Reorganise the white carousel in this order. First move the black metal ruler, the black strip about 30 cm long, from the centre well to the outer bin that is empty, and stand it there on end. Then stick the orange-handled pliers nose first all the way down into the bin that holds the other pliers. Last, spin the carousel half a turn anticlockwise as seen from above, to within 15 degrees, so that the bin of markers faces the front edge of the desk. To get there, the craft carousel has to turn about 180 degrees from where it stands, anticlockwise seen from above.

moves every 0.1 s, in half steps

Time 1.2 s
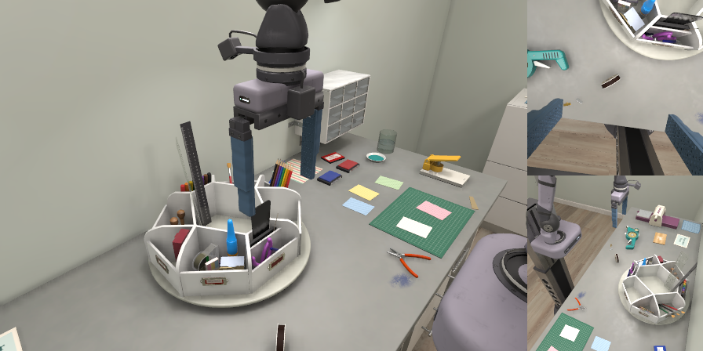C529 R507572360500600500569500572128e580498342

R500500500500500500497
R495500508503500501500
R488502524504500505493
R478506544508500510500
R467508566514500516491
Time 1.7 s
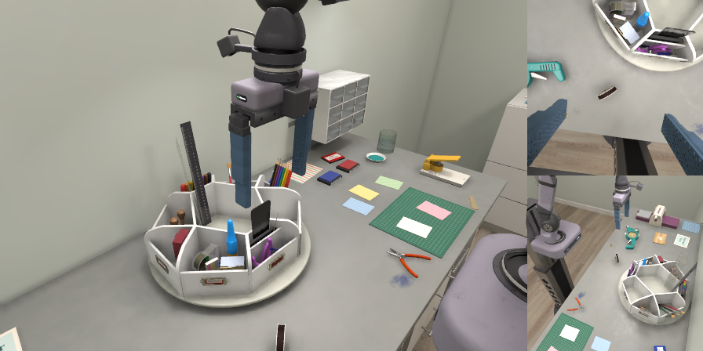C529 R503573367495600505569500572109e580498342

R458508582520500518500
R451508593521500522491
R447508599522500524500
R448508600524500523491
R450506600524500523500
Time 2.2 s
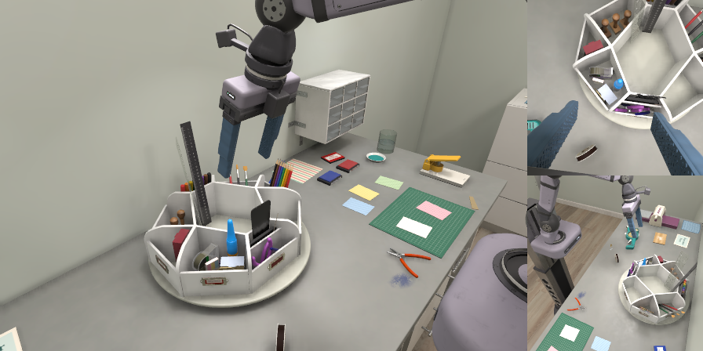C529 R490575392475594523569500572091e577499346

R448506600524500523491
R448506600524500523500
R449506598524500523491
R449504598522500524500
R449504598522500526491
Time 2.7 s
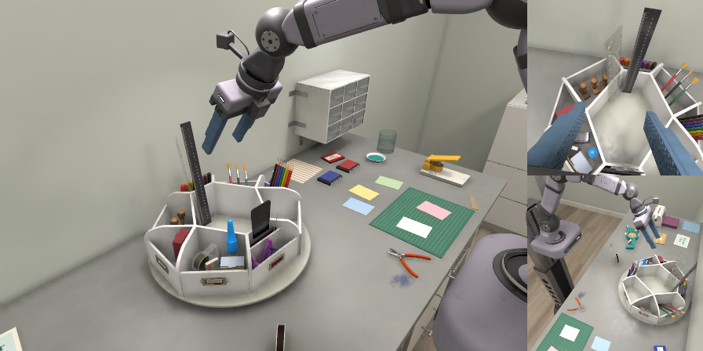C529 R476577419457580541569500572064e572502353

R449504598524500525500
R449504598524500523492
R448506596523500521500
R447508594521500522500
R448516583516500520500
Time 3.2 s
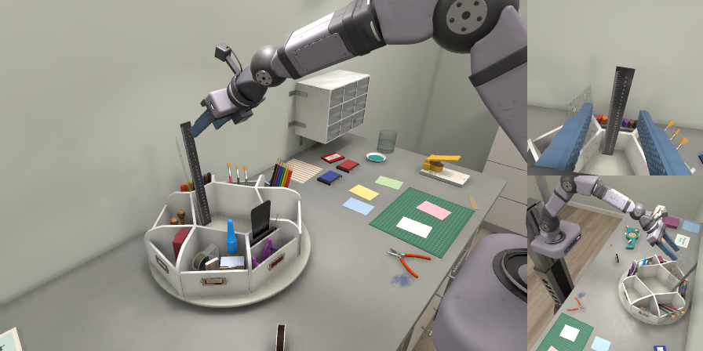C529 R462579445443561555569500572056e563510363

R452524571511500513500
R459524551507500506500
R472520534503500503497
R485510516503500501497
R494504507501500502500
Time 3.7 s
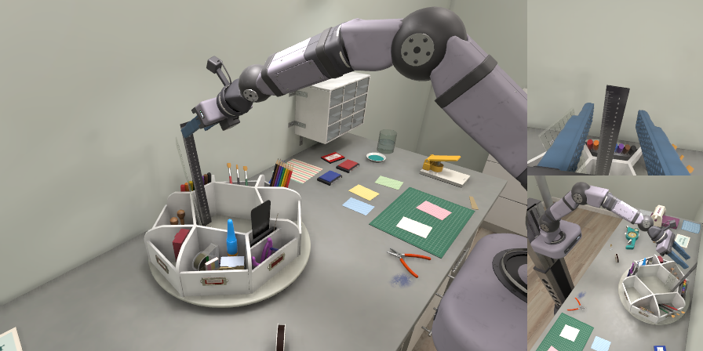C529 R455584455441556557569500572053e555521370

hold
hold
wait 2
R493504509
R485510518
R478520527
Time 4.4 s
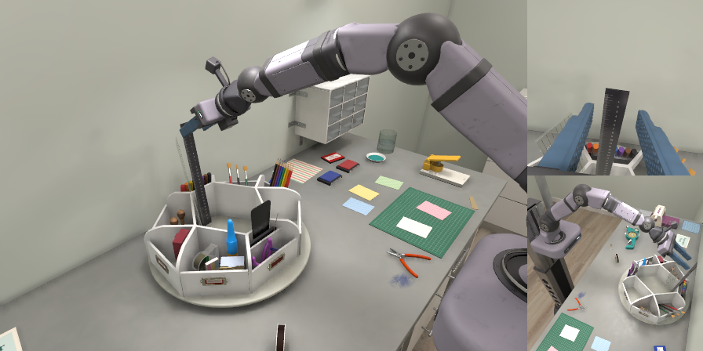C529 R453585457440556557569500572053e554523372

R471526532
R468528533
R469528531
R477522524
R485516516
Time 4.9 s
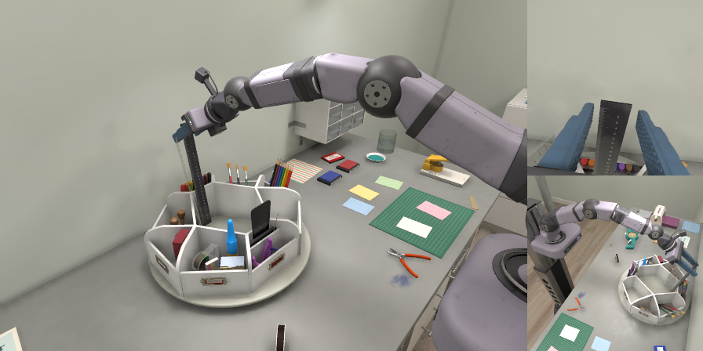C529 R445592464440556557569500572053e547538378

R493506509
R497502503
hold
R500500500500500500460
R500500500500500500460
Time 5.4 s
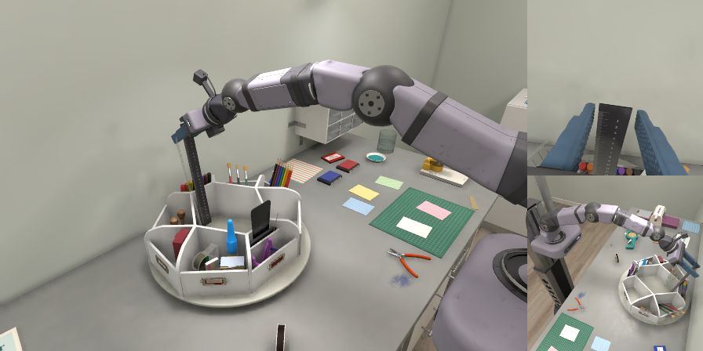C529 R444593465440556557569500572035e546541379

R500500500500500500465
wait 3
R500498500
R500488500e500486500
R500472500e500472500
R500460500e500460500
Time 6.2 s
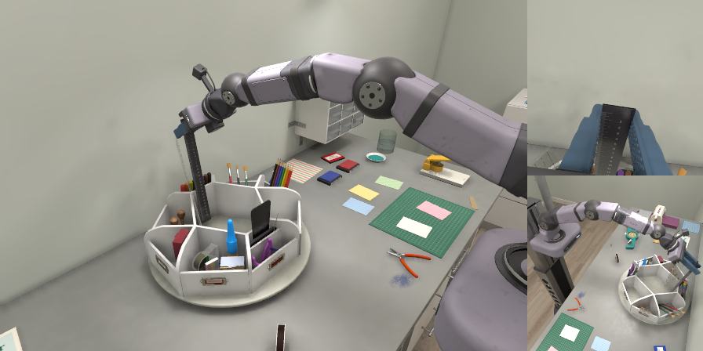C529 R444589465440556557569500572031e546538379

R500452500e500456500
R500442500e501450497
R500448500e501452497
R502452499e500454500
R500458500e500458500
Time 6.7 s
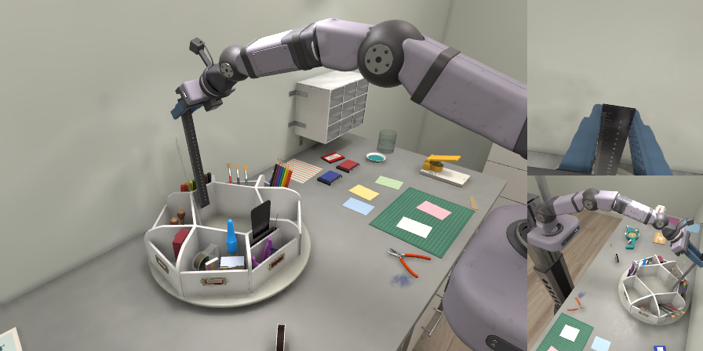C529 R444575465440556557569500572031e547525379

R500458500e500458500
R500462500e500458500
R500460500e500456500
R500456500e500456500
R500456500e500456500
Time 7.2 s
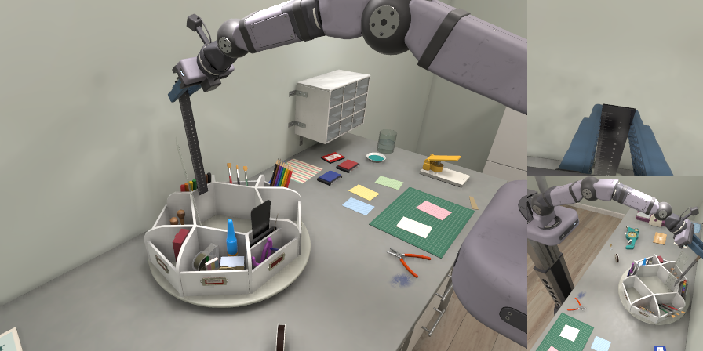C529 R444563465440556557569500572031e547514379

R500458500e500456500
R500466500e500458500
R500480500e500472500
hold
hold
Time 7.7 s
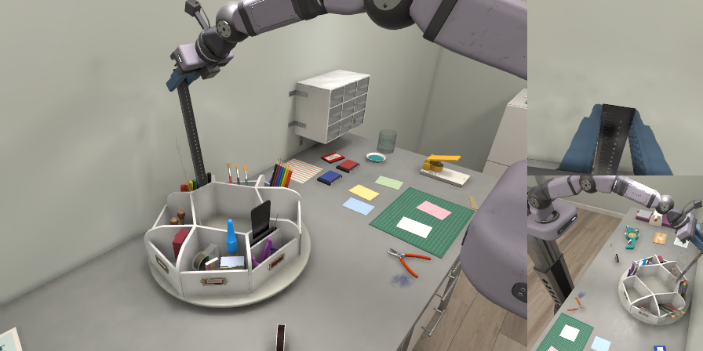C529 R444558465440556557569500572031e546505379

hold
hold
hold
R506482498500498500500
R509470495500494500500
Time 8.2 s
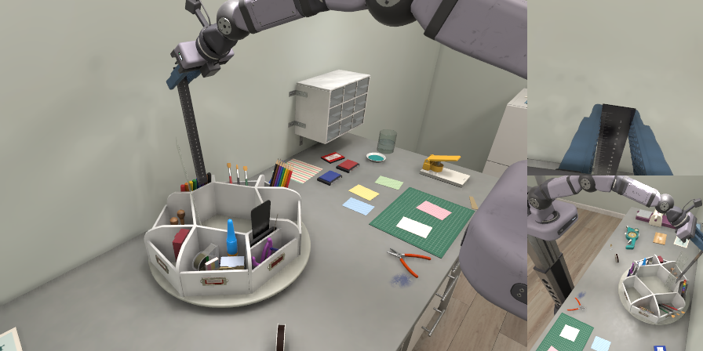C529 R445555465439556557568500573031e547504379

R518474491501490502500
R525488487501486502500
R529494485500484500500
R529496487500484500500
R527496488500484500500
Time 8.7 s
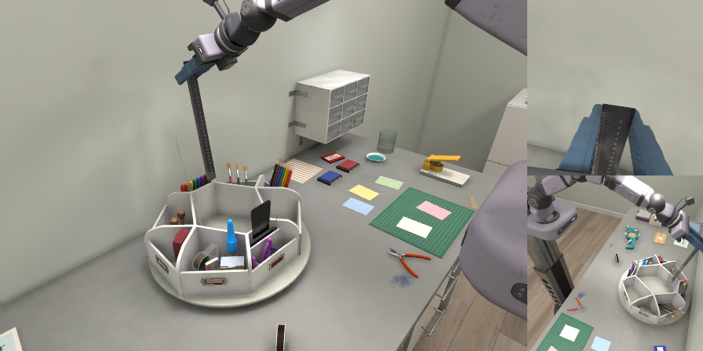C529 R451552462432555548558501581031e554494378

R527498488500482500500
R527500486500482500500
R527498486501484502500
R537498480501478502500
R552498472501468502500
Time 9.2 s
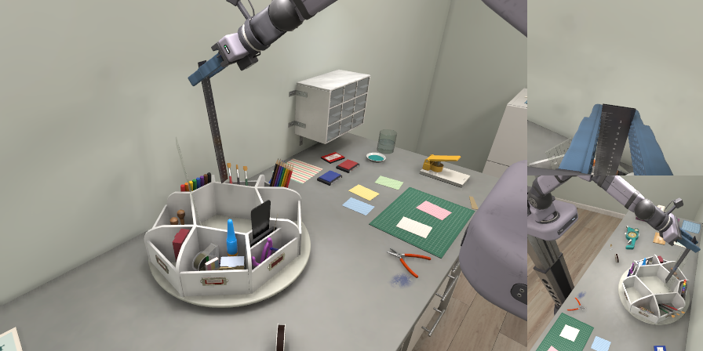C529 R460552457423554535542501591031e561487379

R560496467501462504500
R564494466501462504500
R564496466501462504500
R563498464499460503500
R566498465499460503500
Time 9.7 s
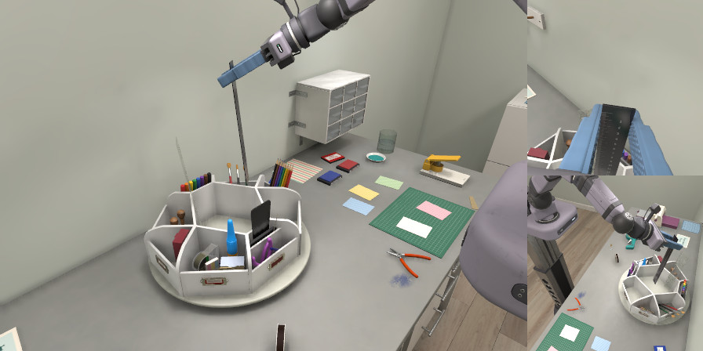C529 R477551448414550507508501600031e573483383

R568498466501460502500
R568506464501460504500
R565518463501462504500
R552540472501470502500
R530566484500482500500
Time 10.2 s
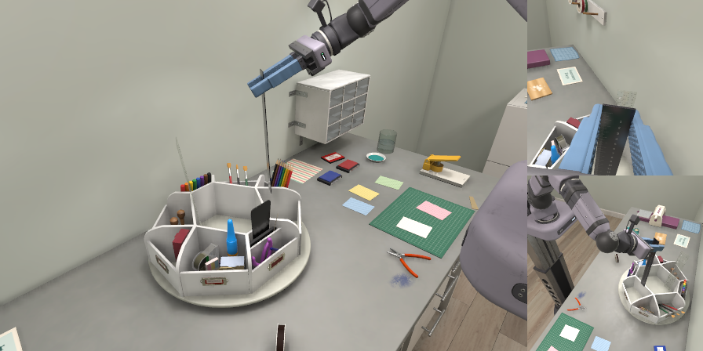C529 R494556440414548481477499597031e579486390

R510572492498492501500
R501556497
R500530500
R502510499501500497500
hold
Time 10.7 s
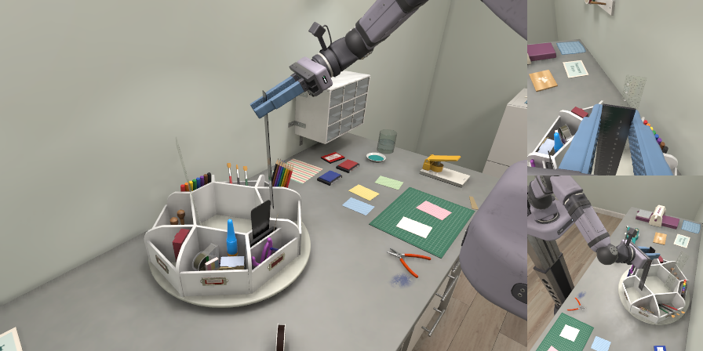C529 R494566439415548479475500597031e578492395

hold
R498502501
R496514500
R493532498
R490554497
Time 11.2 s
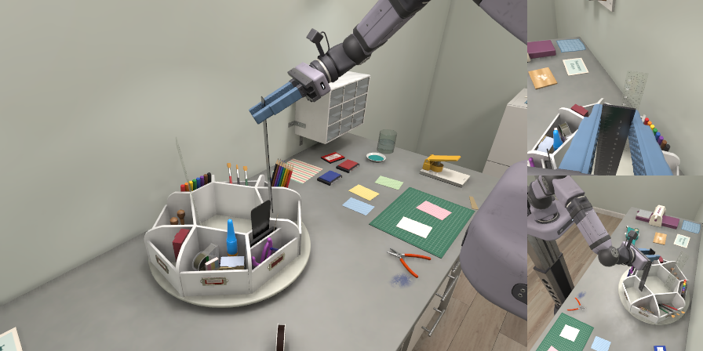C529 R493571439415548479475500597031e578494395

R488570496502500499500
R487576494
R487570494
R490554495
R493538498
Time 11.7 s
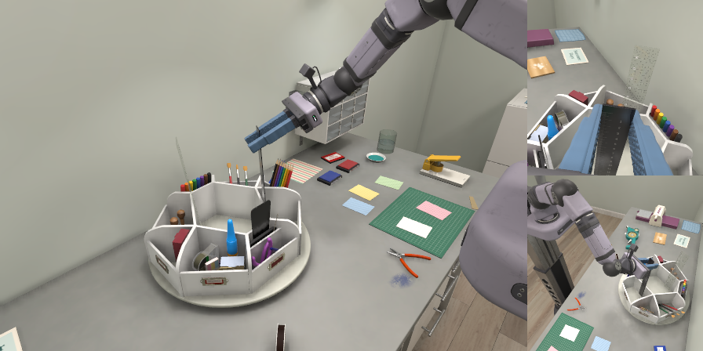C529 R490589438415549479475499597031e574504400

R496524500
R497518499
R497510499
R499504498500500500521
hold
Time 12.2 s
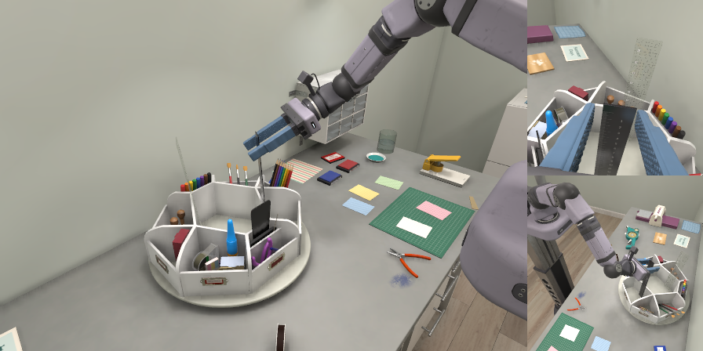C529 R489592438416549479475499597052e573507400

hold
hold
hold
hold
hold
R514492503
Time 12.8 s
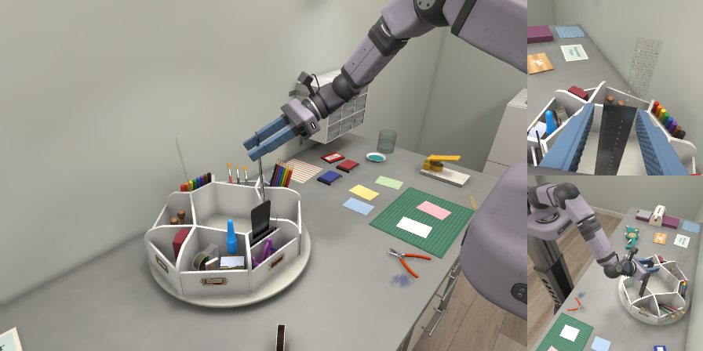C529 R489592438415549479475499597052e573507400

R531482508500500500503
R555472511501502497500
R576470508500504494505
R594480499498508484500
R604494487495514476508
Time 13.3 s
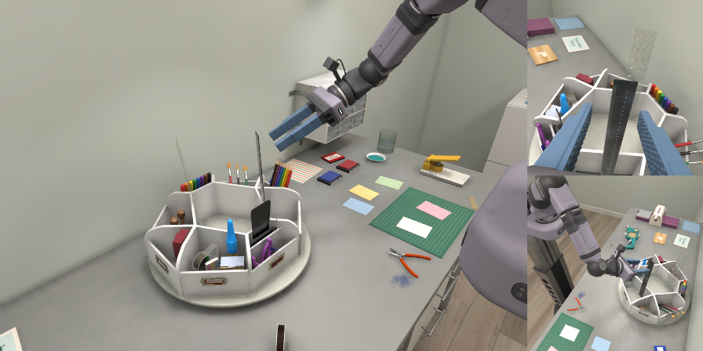C529 R508586439419556483480501598060e581497398

R606504480496518472500
R605512474497518469503
R604514474496518467500
R604516474494518466503
R604514474494518466500
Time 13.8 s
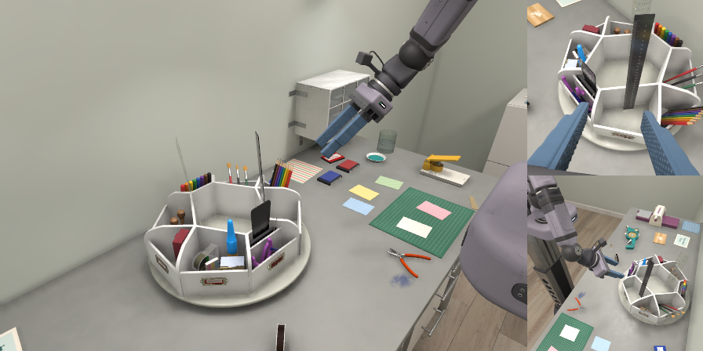C529 R537589433435576494500508600066e591480388

R605514474496518467503
R607514473496520467500
R607512473494520466503
R605512474496518465500
R605512474496518465500
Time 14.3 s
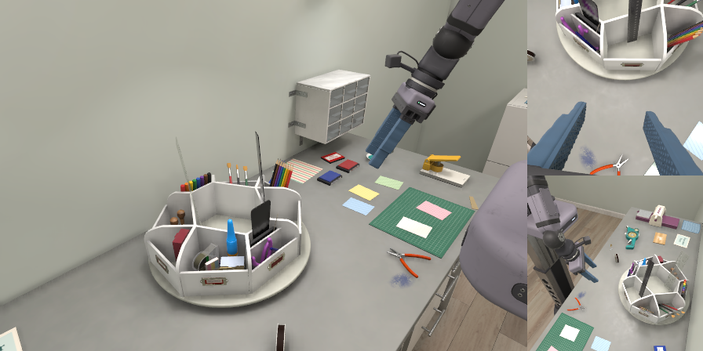C529 R565592425460592500520508598072e597471376

R607512473496520467500
R608510475496520467506
R607512473494520466500
R605516474494520466506
R599534474495522470500
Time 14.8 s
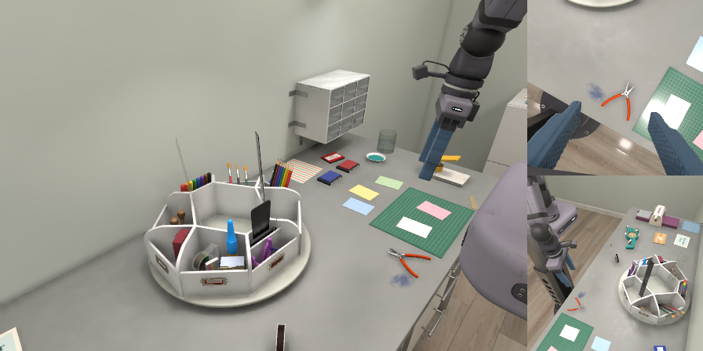C529 R594596418488599501540504592084e601467369

R587554476497524474509
R560580482497524480500
R530600489498524488509
R511610494500522494500
R503610497501520497507
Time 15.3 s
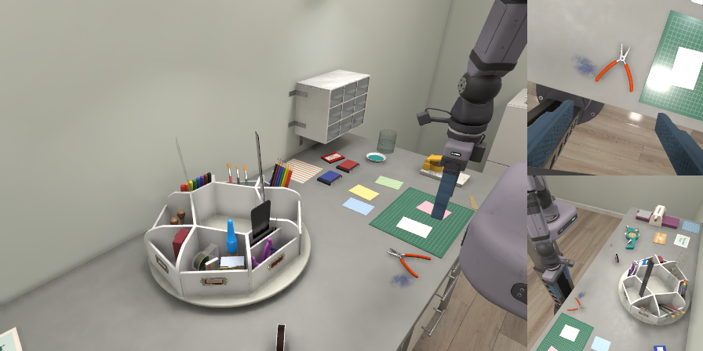C529 R605621414500600500559500581109e603476384

R500608496500518500500
R500608496500516500503
R499608498502512499500
R499608498502508499500
R500600500
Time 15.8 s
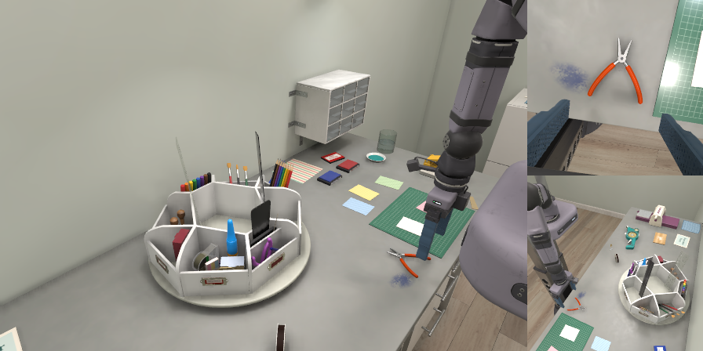C529 R605650413500600500568500573112e604501403

R500586500
R500564500
R500542500
R500520500
hold
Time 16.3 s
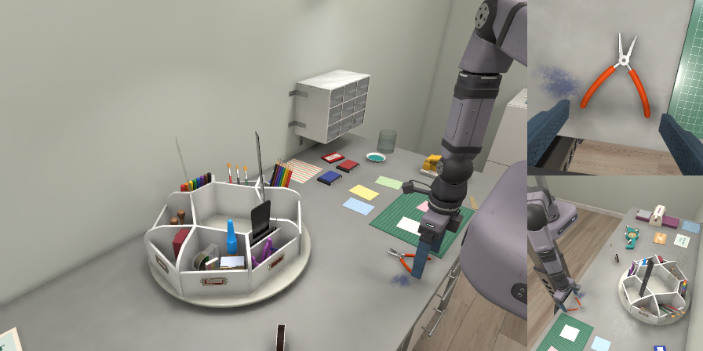C529 R605663413500600500568500573112e605516409

hold
hold
R501502502500502500493
R500506504
R500508506
R500510504
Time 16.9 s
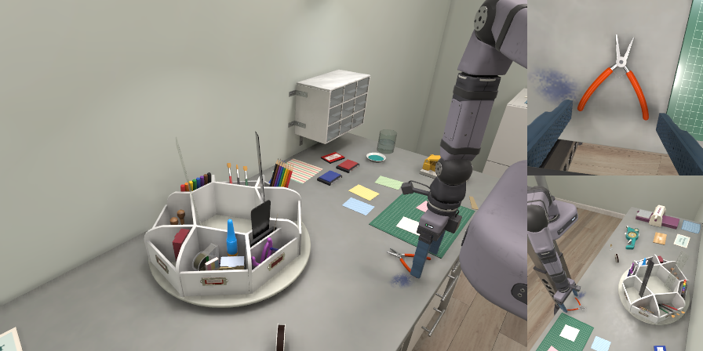C529 R605664414500600500569500573105e605517409

R499512503
R500512500
R500510500
R500510500
R500512500
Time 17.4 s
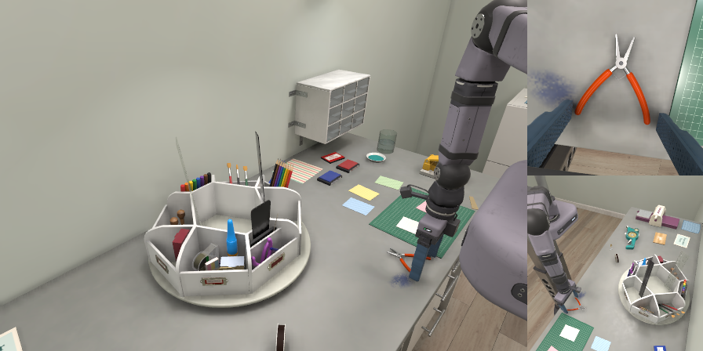C529 R604667415500600500569500573105e604520410

R500512500
R500512500
R500500500
hold
hold
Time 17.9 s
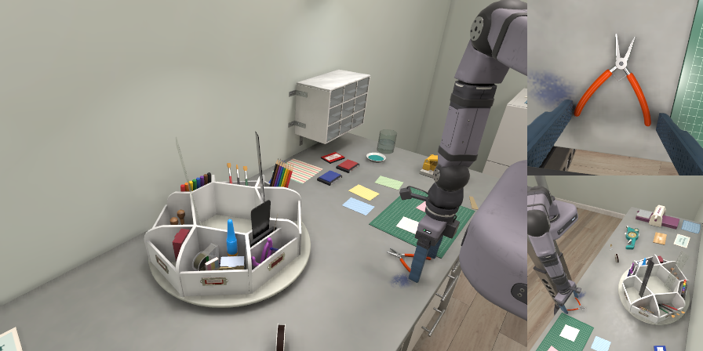C529 R604668415500600500569500573105e605521410

hold
hold
hold
R500500500500500500460
R500500500500500500460
R500500500500500500460
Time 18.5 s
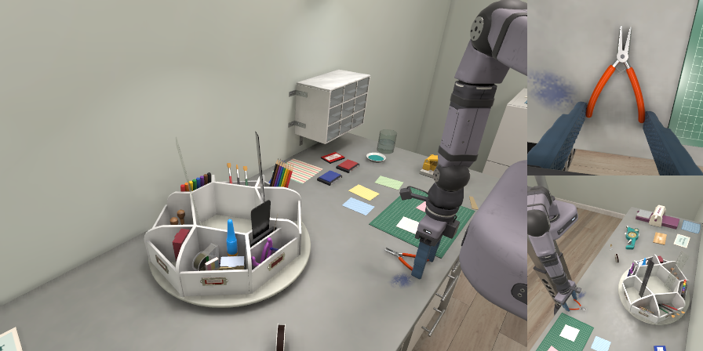C529 R604668414500600500569500573064e605521410

R500500500500500500490
R500500500500500500490
R500500500500500500490
hold
R500500500500500500503
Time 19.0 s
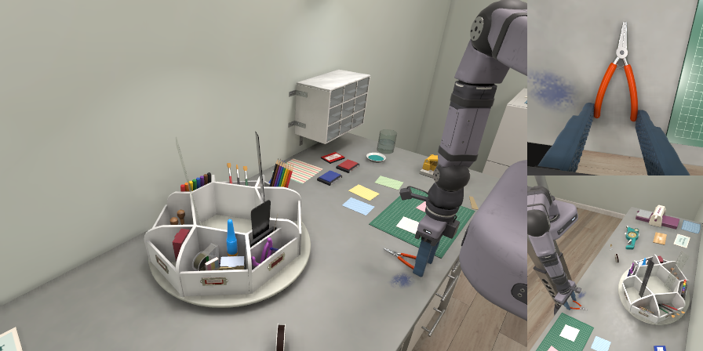C529 R604668414500600500569500573052e605521410

hold
hold
R500500500500500500497
hold
hold
R499484503
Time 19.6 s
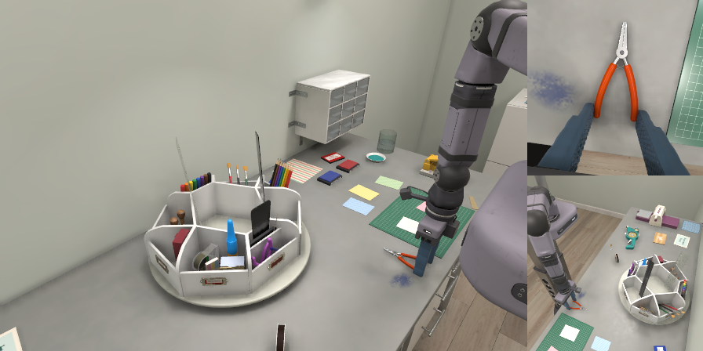C529 R605668414500600500569500573053e605521410

R497466503
R492448507
R485438512
R478434521500500500503
R474438527
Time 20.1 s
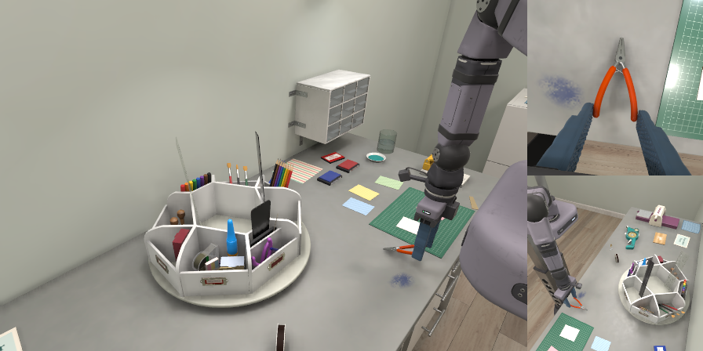C529 R601654417500600501569500573056e601508406

R466446534498500501497
R459454539
R455464545
R455474545
R462484535
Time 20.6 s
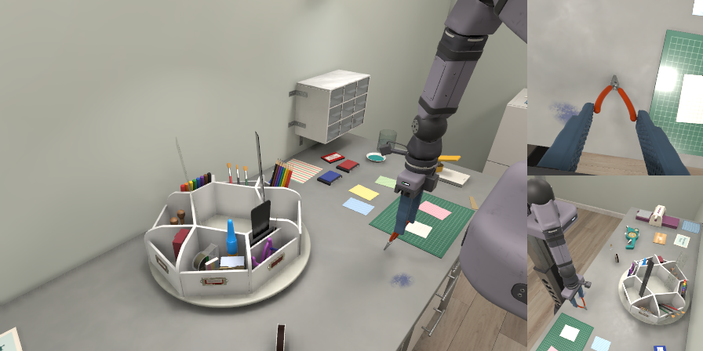C529 R591643428500600500569500573053e594500403

R473492525
R486498514
hold
R500500500
hold
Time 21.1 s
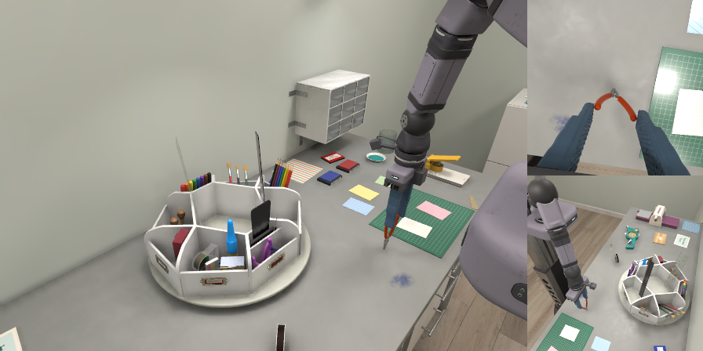C529 R587642431500600500569500573053e591500403

hold
R500500500502500499497
hold
R500500500500500500497
hold
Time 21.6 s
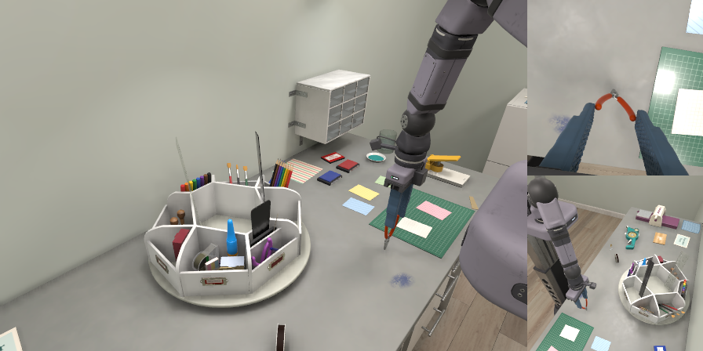C529 R587641431500600500569500573051e591500402

R500496500500500500497
R495484498
R486468497
R477444496
R470422494
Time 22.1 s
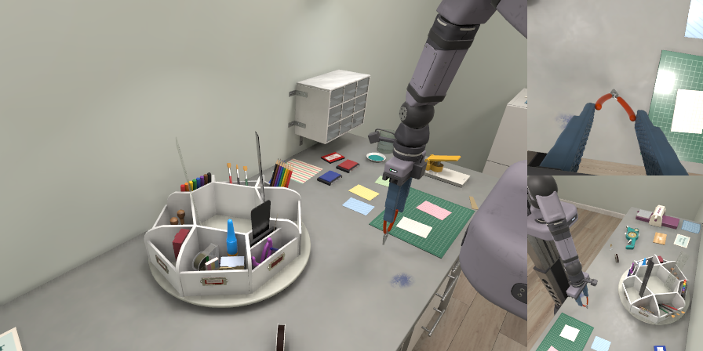C529 R584635431500600501569500573051e590494399

R466408494
R460402491
R453404490
R445412489497500499500
R429432486
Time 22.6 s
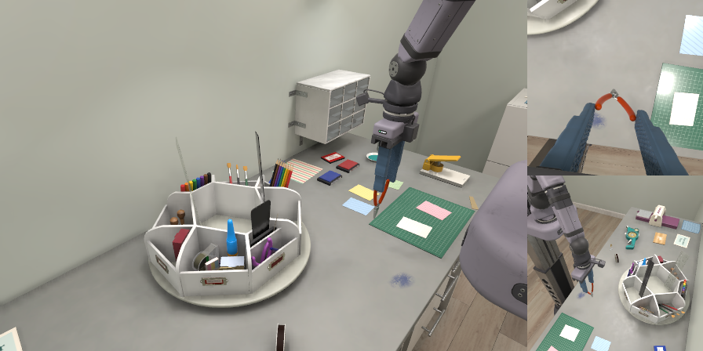C529 R572609428501600500569499573051e586478384

R410454482497500497500
R400476477494500496500
R394492478494500496500
R394500478495502498500
R394500478495502498500
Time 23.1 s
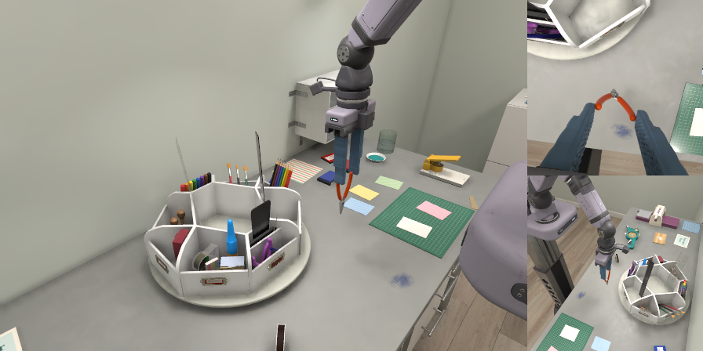C529 R546603422505600496569499572051e573479379

R394498478495500498500
R395498477497500497500
R405498480497500497500
R416498482497500497500
R438498487497500499500
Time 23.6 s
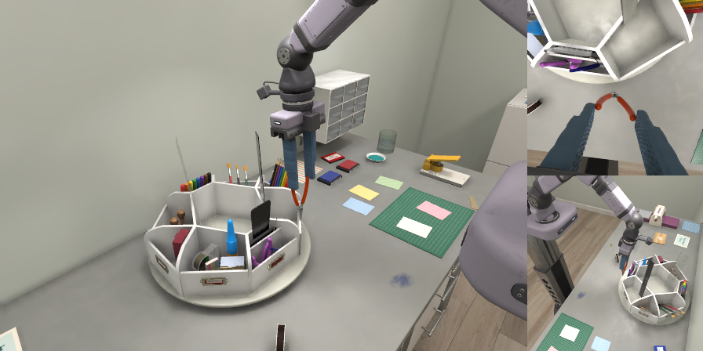C529 R519602416509599493569499572051e558488378

R459500492498500501500
R480500497498500501500
hold
hold
hold
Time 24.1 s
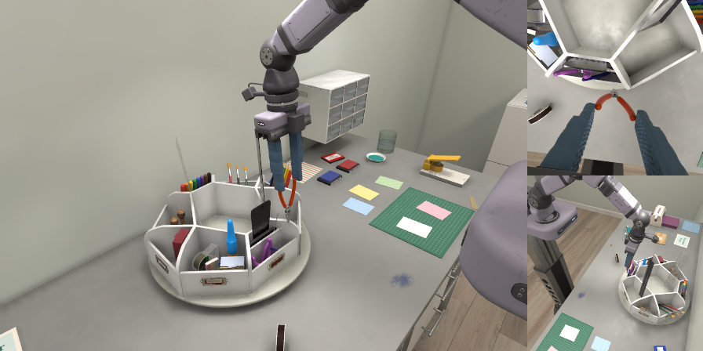C529 R514602415509599492569500572051e555492378

R499506498503496501500
R497516497506490498500
R496526495508484497500
R495532493509482497500
R495538493509480497500
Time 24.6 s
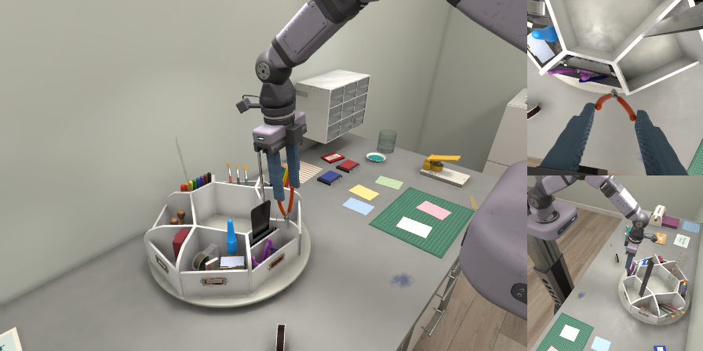C529 R513608414511599499560494580051e553493376

R495544493509482497500
R496556495508488497500
R499562498504492499500
R502558499
R503550497
